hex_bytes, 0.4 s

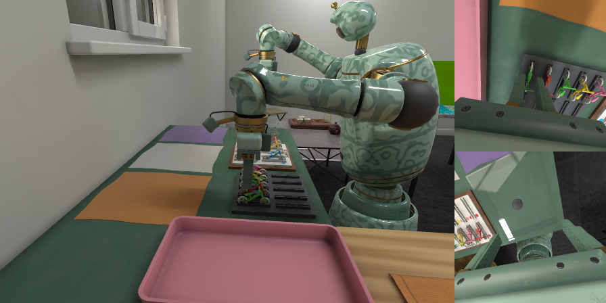R 162 148 1156, 0 100 0, 18 0 98, 110. L 47 271 539, -1 100 0, 9 0 100, 19. Base. Camera 346, 0 35 94, 100 -1 0

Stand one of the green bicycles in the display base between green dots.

8008008008008008000007F380689D800800800D39800800800
